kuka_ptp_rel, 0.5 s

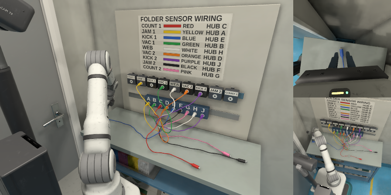R joints -40 36 94 27 45 -87, 479 440 63, -11 33 -94, 95 32 0, 24. Torso joints 464. Base. Camera -228 -434 671, 73 53 -43, 58 -82 -3

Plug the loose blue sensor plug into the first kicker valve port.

PTP_REL {A1 0.30, A2 0.61, A3 0.30, A4 0.71, A5 -0.17, A6 -2.59}
